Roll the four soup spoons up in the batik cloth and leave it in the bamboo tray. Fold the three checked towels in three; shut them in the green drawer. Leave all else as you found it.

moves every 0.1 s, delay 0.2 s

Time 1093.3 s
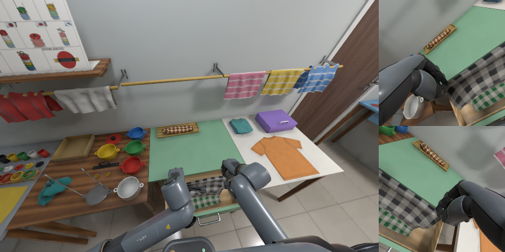C545 R545654317501600495481505598000t518546621i524555624m506552623r486543556e582617213 L490654306501600495518495402000t517458621i524444624m506447622r486457556e421622235 E494545

R499518500501500500500 L500518500501500500500
R499518502502500500500 L499518503
R499516505502500501500 L499516505502500500500
R499515508502500501500 L498514508
R498513511502500500500 L498513511502500500500
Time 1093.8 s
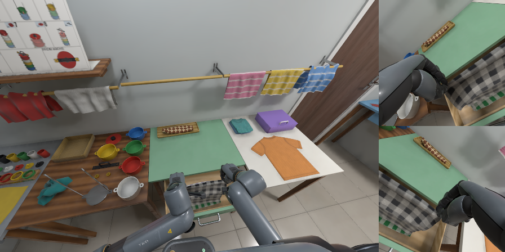C545 R545664316501600496481504598000t518546621i524555624m506552623r486543556e581616210 L490664306500600496518496402000t517458621i524444624m506447622r486457556e421622233 E494545

R498511513502500500500 L498512513502500500500e498499508
R497511514 L497511513502500500500
R497512513502500501500 L497511513502500500500
R497512513 L497512513
R498512512 L498512512502500500500
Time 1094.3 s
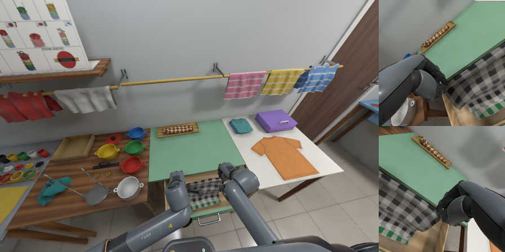C545 R544671323500600499481501598000t518546621i524555624m506552623r486543556e579619214 L489671312500600499519499402000t517458621i524444624m506447622r486457556e420622235 E494545

R498512512502500500500 L498512512
R498513511 L498512512501500500500
R497513512 L498512512502500500500
R497513512501500500500 L498513512
R498512512502500500500 L497513512501500501500
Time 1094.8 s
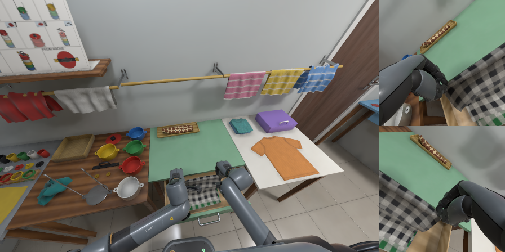C545 R543678329500600502481498598000t518546621i524555624m506552623r486543556e577621219 L488677319500600502518502402000t517458621i524444624m506447622r486457556e421622239 E494545

R498513511502500501500 L497512512502500501500
R498513511502500501500 L498512512
R498513511502500500500 L498513511502500500500
R497512512502500500500 L498513511502500500500e502499508
R497513511502500500500 L498513511502500500500e502499509
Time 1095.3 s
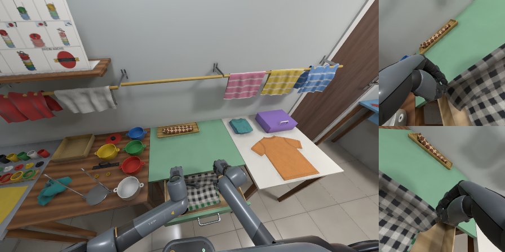C545 R542685336499600505481495598000t518546621i524555624m506552623r486543556e574623225 L486685326499600505518505402000t517458621i524444624m506447622r486457556e423622242 E494545

R498512511 L498511511502500500500
R498511509502500501500 L498510509
R498507507 L498507507501500500500
R499505504 L499505505
hold
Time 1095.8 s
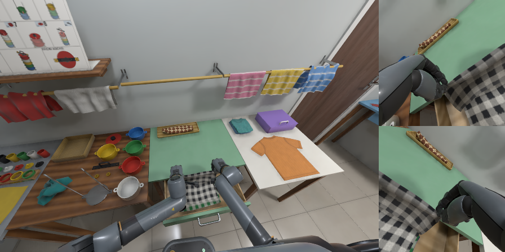C545 R540691342498600508481492598000t518546621i524555624m506552623r486543556e571624230 L485691332498600507518508402000t517458621i524444624m506447622r486457556e425622246 E494545

hold
R500500500
hold
hold
hold
hold
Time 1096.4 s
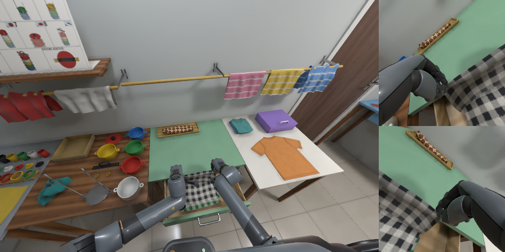C545 R540692343498600508481491598000t518546621i524555624m506552623r486543556e570625232 L485692333498600508519508402000t517458621i524444624m506447622r486457556e426622247 E494545

hold
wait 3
L500501500
R500502502 L499503502
R499505504 L499505504
R499510504 L499509504
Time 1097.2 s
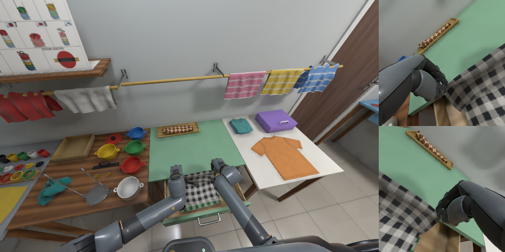C545 R540692343498600508481491598000t518546621i524555624m506552623r486543556e570625232 L485692333499600508518508402000t517458621i524444624m506447622r486457556e426622247 E494545

R499513503 L499512503
R500513499 L500513499
R501512495e503499500 L501512495
R501512492e508498499 L502512492501500500500
R502512490e505499496 L502512491
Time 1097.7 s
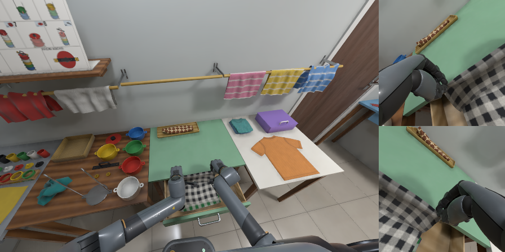C545 R540698344498600508481491598000t518546621i524555624m506552623r486543556e569625234 L485698333498600508519508402000t517458621i524444624m506447622r486457556e428622248 E494545

R502511490501501500500e500500493 L502511490
R502510489e498500492 L502510489501500500500
R502509489e497499491 L502509489
R502509489 L502509489
R503510489501500500500 L502509489
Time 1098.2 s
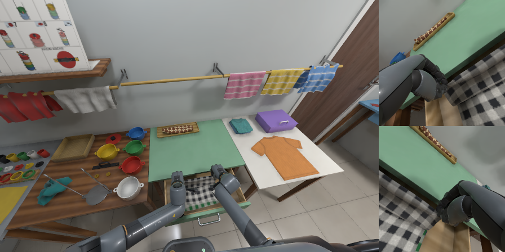C545 R541704338498600509482491598000t518546621i524555624m506552623r486543556e570625231 L486704328498600509519510402000t517458621i524444624m506447622r486457556e430623245 E494545

R503510489e501499493 L502510489
R502509489e505499495 L502510489
R502510489 L502510489501500500500
R502511490 L502510490
R502511490 L502511490
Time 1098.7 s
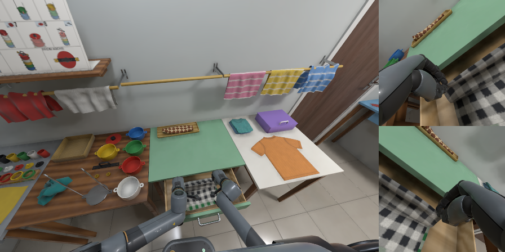C545 R542709333498599510482490598000t518546621i524555624m506552623r486543556e570624228 L487709322498600510519510402000t517458621i524444624m506447622r486457556e431624243 E494545

R502510490 L502510490
R502510490 L501510490
R502510490 L502510490
R502510489 L502510490
R503509489 L502509489
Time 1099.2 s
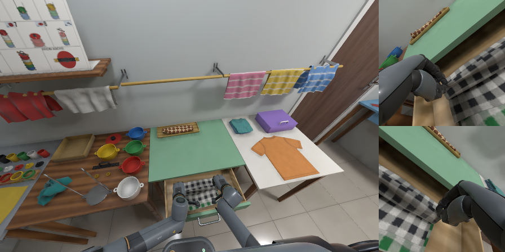C545 R543715327498599510482490598000t518546621i524555624m506552623r486543556e567624225 L488715317498599510519511402000t517458621i524444624m506447622r486457556e433624240 E494545

R503509489 L502509488
R502509488 L502509488e502500499
R502509489 L502509489
R502509489 L502508490
R502507491 L502507491
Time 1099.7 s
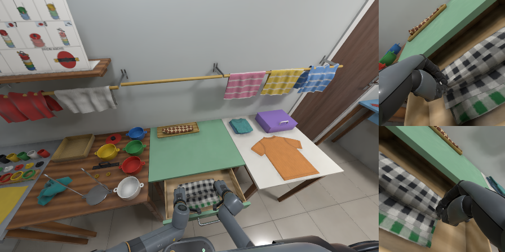C545 R544720321498599510481490598000t518546621i524555624m506552623r486543556e564624221 L489720311498599511519511402000t517458621i524444624m506447622r486457556e434625239 E494545

R502505493 L501505493
R501504495 L501503495
hold
hold
hold
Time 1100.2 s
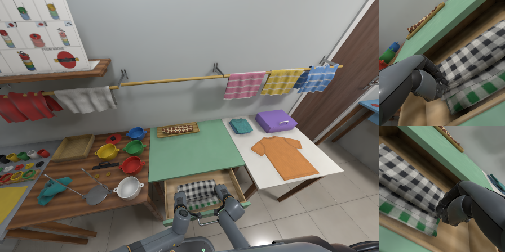C545 R545723317498599510481490598000t518546621i524555624m506552623r486543556e561624220 L490723307498599510519511402000t517458621i524444624m506447622r486457556e436625238 E494545

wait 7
R501500499 L500501499
R501501499t501512495i499490496m500494497r500500502 Lt502485494i499508497m500504498r500500502
Rt499498500i500500499m500503500r500499505 L500501499t501499499i500500499m500496501r500501505
R500501499t499486502i501508500m500511501r500500507 L500501499t500510502i501493501m500490503r500500507
Rt498483503i501509500m500512502r500498507 Lt499513502i501492501m500489502r500502507
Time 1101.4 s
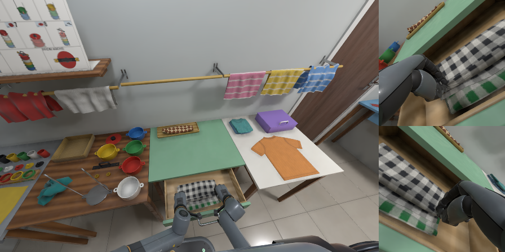C545 R545723317498599510481490598000t518546621i524555624m506552623r487542557e561624219 L490723307498599510519511402000t517458622i524444624m506447622r486458557e436625238 E494545

Rr500498506 Lt499512502i501493501r500502506
Lt500505501
Rt500498500 Li500499500
hold
Lm500501500
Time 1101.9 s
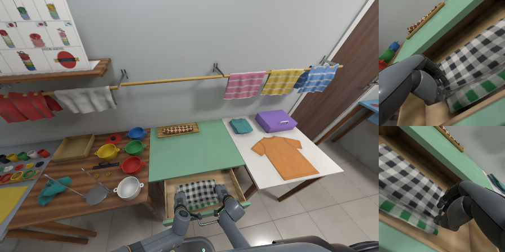C545 R545723317498599510481490598018t517530624i525565624m506564625r487540567e561624219 L490723306498599510519511402019t517471624i525435624m506435624r487460567e436625238 E494545

Ri500499500
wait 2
R500495500 L500495500
R500489500 L500490500
R500483500 L500484499
R500479500t500499500i500502500m500501499 L500479499t500501499i500499500m500498500
R500477501 L499477500
